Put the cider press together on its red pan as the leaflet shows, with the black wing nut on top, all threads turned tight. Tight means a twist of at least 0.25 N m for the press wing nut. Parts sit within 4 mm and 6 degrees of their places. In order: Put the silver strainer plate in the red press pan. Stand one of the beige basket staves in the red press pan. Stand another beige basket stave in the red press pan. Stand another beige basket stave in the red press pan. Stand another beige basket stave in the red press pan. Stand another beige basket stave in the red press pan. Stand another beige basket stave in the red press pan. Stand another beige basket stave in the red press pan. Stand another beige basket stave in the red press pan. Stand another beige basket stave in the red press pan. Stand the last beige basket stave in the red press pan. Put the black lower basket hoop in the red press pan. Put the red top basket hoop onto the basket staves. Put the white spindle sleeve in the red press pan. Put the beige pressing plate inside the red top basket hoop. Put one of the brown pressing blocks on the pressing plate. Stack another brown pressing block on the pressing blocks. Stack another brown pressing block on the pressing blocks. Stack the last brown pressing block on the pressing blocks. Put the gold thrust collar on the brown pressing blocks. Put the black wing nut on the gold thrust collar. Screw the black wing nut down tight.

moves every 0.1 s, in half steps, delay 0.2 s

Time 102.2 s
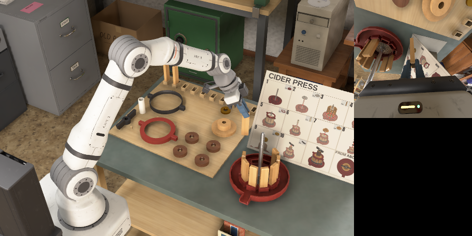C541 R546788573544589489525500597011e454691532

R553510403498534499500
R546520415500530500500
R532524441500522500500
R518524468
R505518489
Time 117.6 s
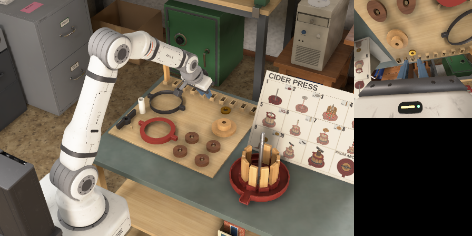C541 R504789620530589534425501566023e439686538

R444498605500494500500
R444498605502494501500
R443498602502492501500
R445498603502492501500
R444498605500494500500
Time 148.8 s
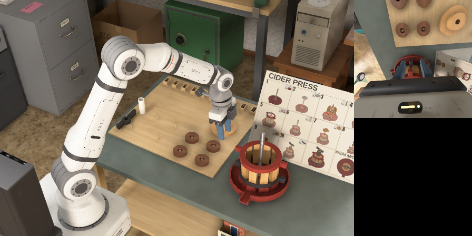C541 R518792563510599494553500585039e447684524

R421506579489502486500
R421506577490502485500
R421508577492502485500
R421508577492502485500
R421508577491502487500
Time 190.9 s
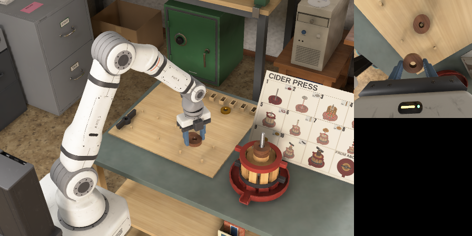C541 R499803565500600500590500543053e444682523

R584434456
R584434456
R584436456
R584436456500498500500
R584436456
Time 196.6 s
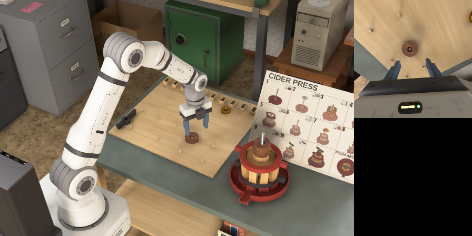C541 R494816591500600499589500545068e449692542

R494520505
hold
hold
hold
hold
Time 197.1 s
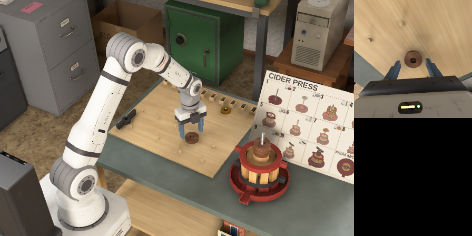C541 R493820592500600499589500545068e449695545

hold
R500514500
R500528500
R500534500
R500526500
R500514500
hold
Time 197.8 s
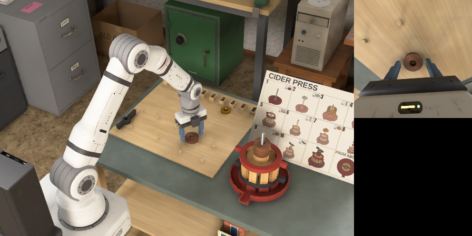C541 R493826592500600499589500545068e452697547

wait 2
R501500498500500500460
R501500498500500500460
R500500500500500500460
R498498499500500500460
R498500499500500500460
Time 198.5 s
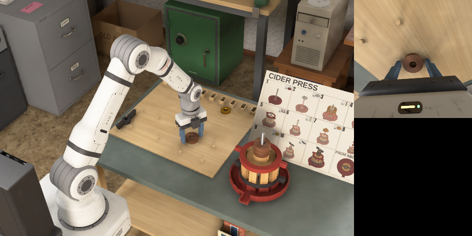C541 R493826592500600499589500545054e452698547

R500500500500500500490
R500492500500500500490
R500476500500500500490
R507456492
R521440479
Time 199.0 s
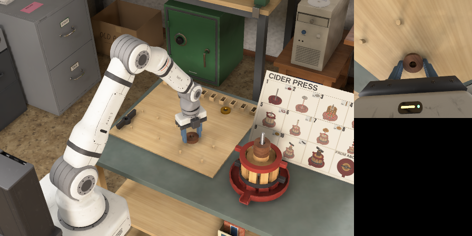C541 R493825592500600499589500545053e451697546

R540432464
R554426451
R561426443
R564426438
R567430436
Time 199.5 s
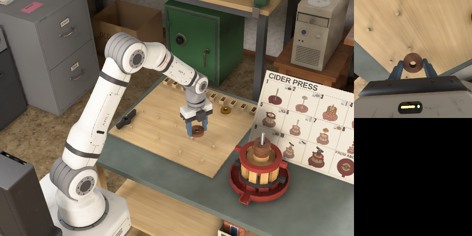C541 R501810584500600500589500545053e449690536

R569432437
R569434435
R569434435
R569434435
R569436435498502499500
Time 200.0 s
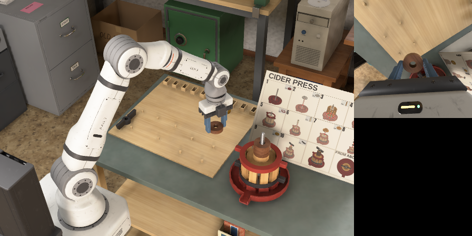C541 R520791566500600500589500545053e451686525

R571436435
R570436433
R570438433
R572442432
R569452437
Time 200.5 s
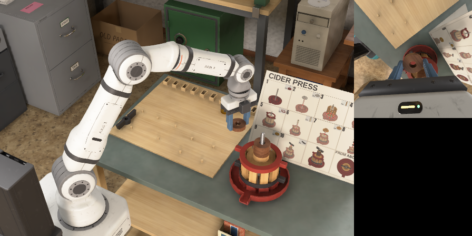C541 R537774550500600500590501544053e456687517

R559468447
R540486462
R521504479
R509512492
hold
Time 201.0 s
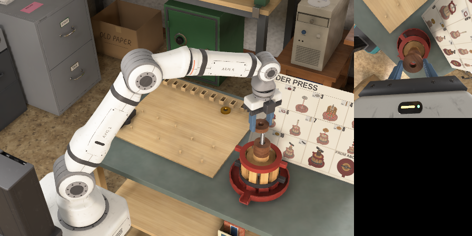C541 R550768538499600500590501544053e463691513

hold
hold
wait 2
R500508500
R501516498
R501520498
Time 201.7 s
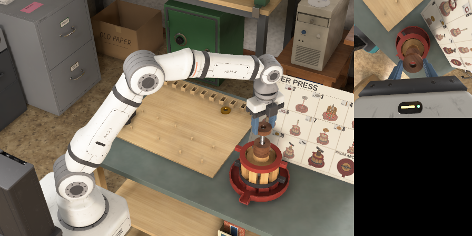C541 R550769538500600499590500544053e463691513

R501520498
R500522500
R500526500
R500534500
R500542500
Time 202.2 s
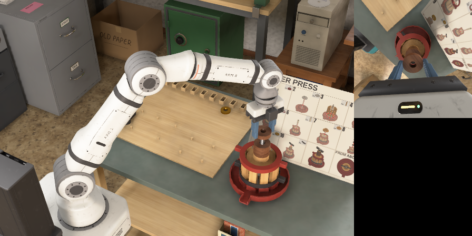C541 R550774538500600499590501544053e464692513

R500538500
R500526500
hold
hold
hold
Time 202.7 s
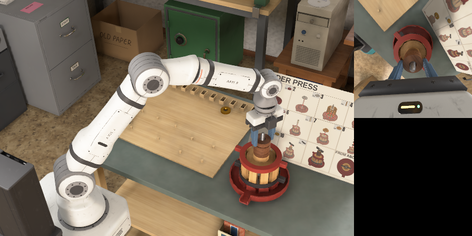C541 R550782538500600499590500544053e466693514

R500502500500502500510
hold
hold
R500500500
R500496500
R500482500
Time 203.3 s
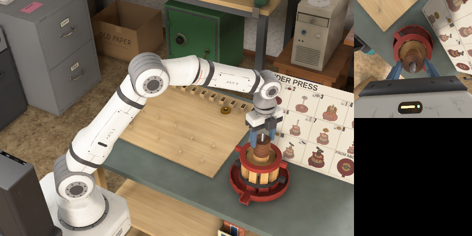C541 R550783538500600499590500544063e466693514

R499468502500498500500
R496456513500490500500
R492454527498482499500
R491470545497472497500
R487490559495466496500
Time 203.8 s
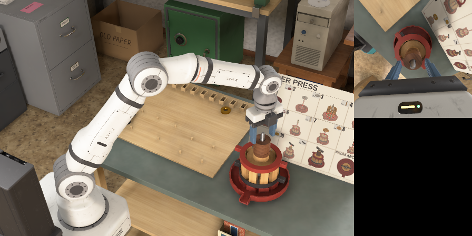C541 R550775540500600499587500549063e464692514

R485508564493462496500
R485516564495462496500
R485524564495462496500
R487528565495462494500
R487530565495460494500
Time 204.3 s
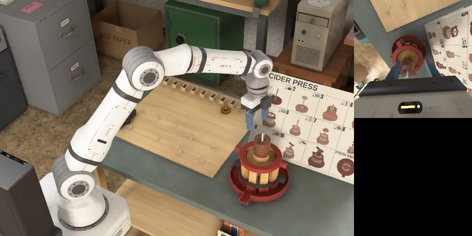C541 R547776554504600495570501571063e462693522

R486530563497460495500
R485530564498462493500
R487532567498462493500
R487532567498462493500
R487532565498462493500
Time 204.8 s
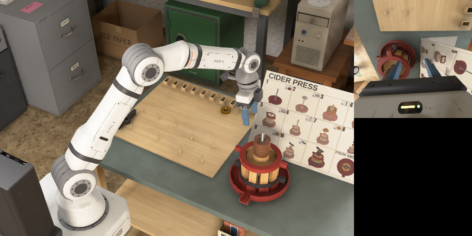C541 R544783570511599494542500591063e461695530

R487532565500462494500
R487532567500462494500
R487532565500462494500
R485532566500462492500
R485532566500460492500
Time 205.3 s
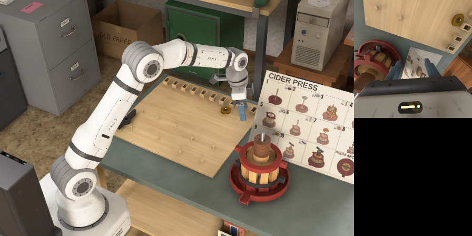C541 R540792587518598498510501600063e461699538

R487532567502460492500
R486532569502462494500
R486532569502462494500
R484532568502462492500
R485534566504462493500
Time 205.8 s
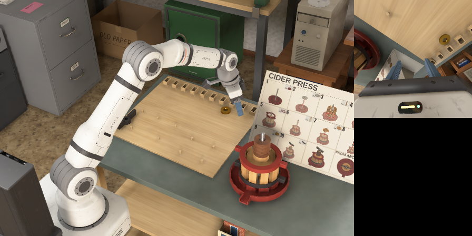C541 R537800604523597505476500597063e461704546

R485534566504462495500
R486536569504462495500
R486540571504460493500
R485544566506462493500
R485548560506466495500
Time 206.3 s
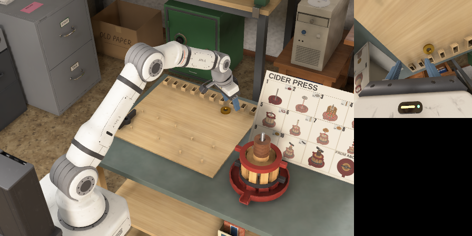C541 R533809621525596516445500584063e461711554

R487548550505472497500
R492538533503482497500
R496526513501492498500
R499512504
hold
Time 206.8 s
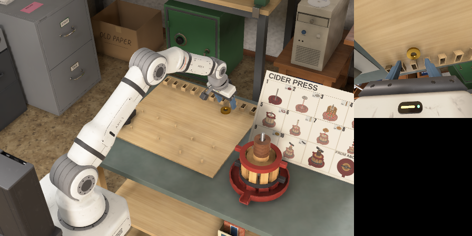C541 R530820634523594525427500568063e463719560

R500500500
hold
hold
hold
R501510498502498501493
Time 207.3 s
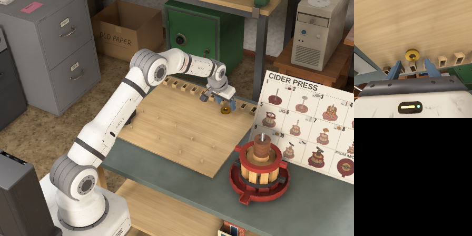C541 R530821634523594524427500568063e463719560

R499522498
R499526498500500500500
R499520502
R499510502
hold
hold
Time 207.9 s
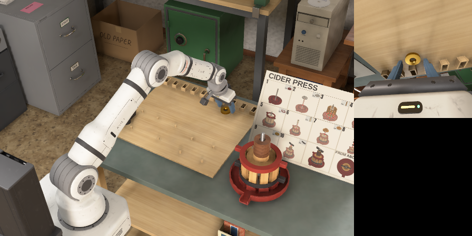C541 R530826634523594525426500568056e464721561

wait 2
R501500498500500500460
R501500498500500500460
R500500500500500500460
R500498500500500500460
R498498499500500500490
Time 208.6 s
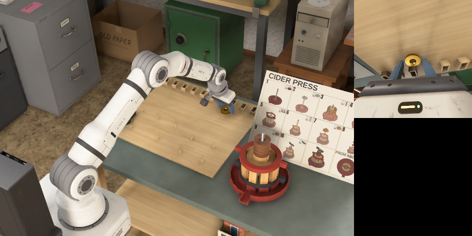C541 R530826634523594525426500568042e464721561

R498498499500500500490
R500496500500500500490
R500484500
R501466496
R504448478
R509436455500498500500
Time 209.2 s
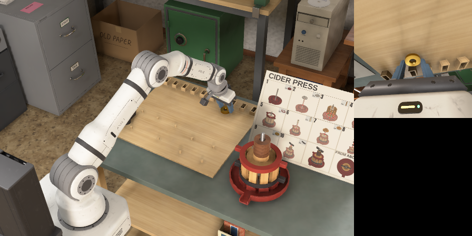C541 R530823634523594525426500568041e463720560

R516430430500496500500
R521428414500496500500
R522432404499496502500
R522436402499496502500
R523438400500496500500
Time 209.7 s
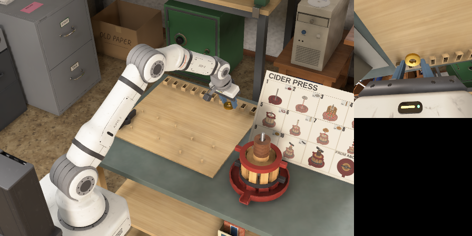C541 R534806617522594526425500566041e461705547

R523440400500496500500
R523440399498496499500
R523442399498494499500
R523442400
R521442400500496500500
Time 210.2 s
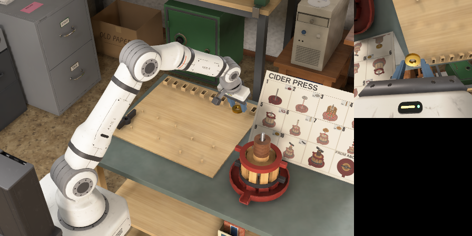C541 R539793594521594527422500563041e458693531

R523440400500496500500
R523442399499496502500
R523442399498496501500
R523444399498494499500
R523446399
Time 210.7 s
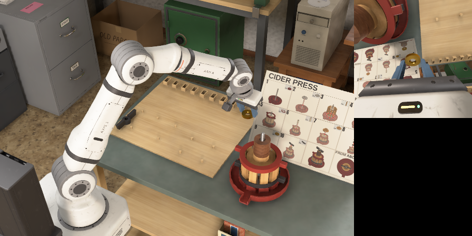C541 R545778569520594528420499560041e455686517

R524452397500496500500
R521466406500496500500
R518480424500496500500
R512498453
R506512479
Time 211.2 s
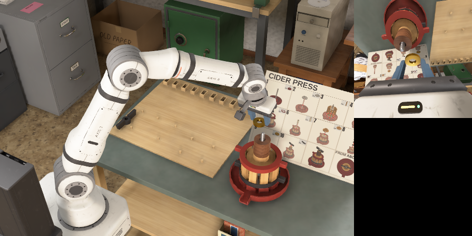C541 R550767544519594529417500556041e453683507

hold
R498504499
hold
hold
hold
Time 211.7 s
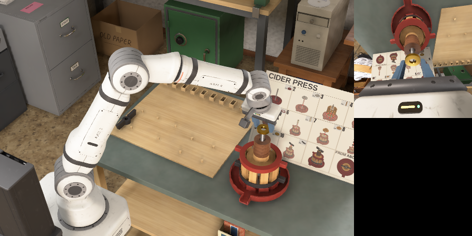C541 R551768540519594529417500556041e454684506

R500508500
R501516498
R501522498
R498524499
R498526499
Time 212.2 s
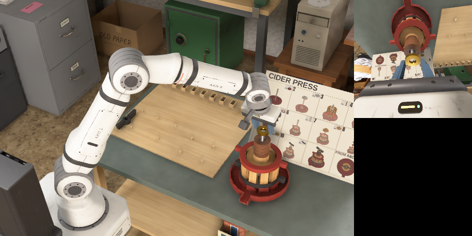C541 R552771540519594529417500556041e455684506

R500530500
R500528500
R500522500
R498510499
hold
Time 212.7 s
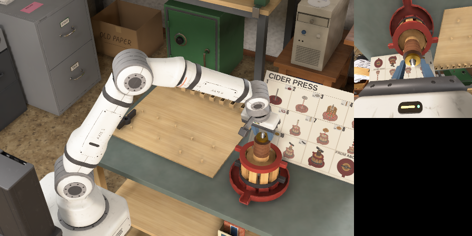C541 R551778540519594529417500556041e457685506

hold
R500502500499500502510
hold
hold
hold
R500496500
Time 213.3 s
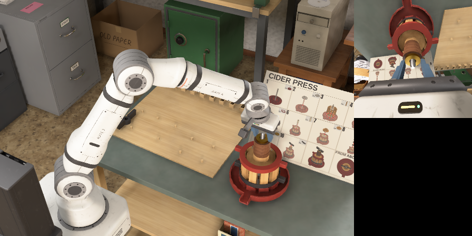C541 R551778540518594529417499556049e457686506

R500482500
R498466501
R480454511498500499500
R461454526496500501500
R433470545495500503500
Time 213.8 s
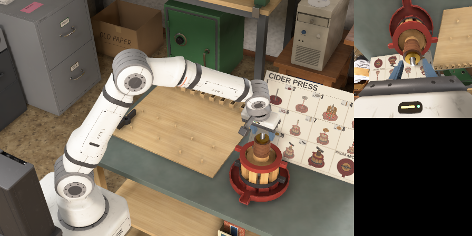C541 R551774540518594528417499556051e454684506

R415492556494500505500
R405510562494500505500
R404522564494500505500
R407530562494500505500
R407532562494500505500
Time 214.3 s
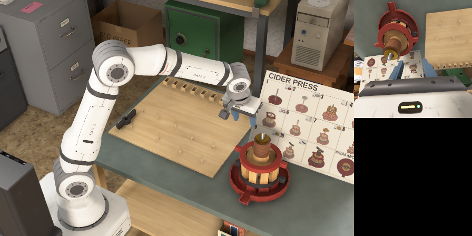C541 R532770552516596524417500556051e441678510

R405534560494498505500
R407534560494500505500
R407536560494500507500
R407536562494500507500
R407536562494500505500
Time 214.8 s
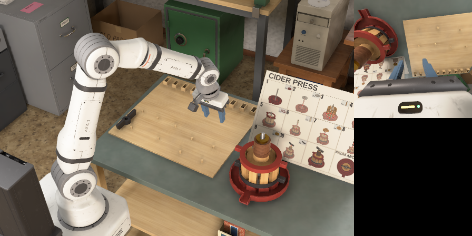C541 R509779568513597518417500556051e432676515

R407536560494500505500
R407536560494500505500
R407536560494500505500
R407534562494500505500
R407536562494500507500
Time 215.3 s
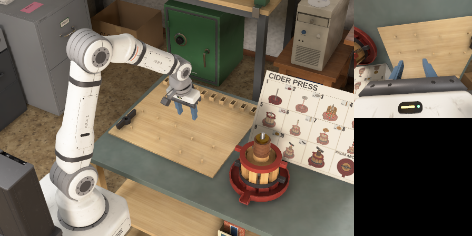C541 R483789585509599512418501557051e428676522

R407536562494500507500
R407536560496500505500
R407534560496498505500
R407534560494498505500
R407538562494500507500
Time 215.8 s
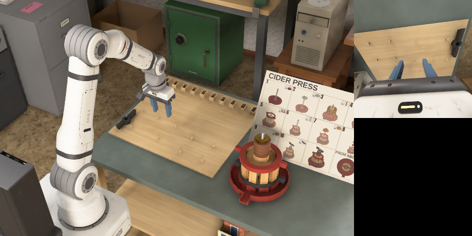C541 R462797598506600507418500557051e424679534

R407540562494500505500
R410542559494500505500
R412544558496500505500
R422548552496500505500
R435548544496500505500
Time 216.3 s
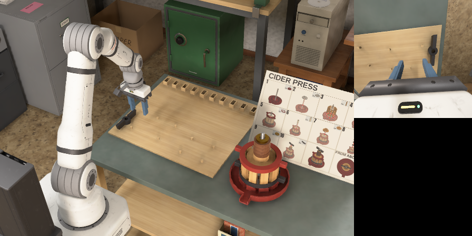C541 R437808615502600501417501556051e419686549

R461540526
R482530511
hold
hold
R500500500
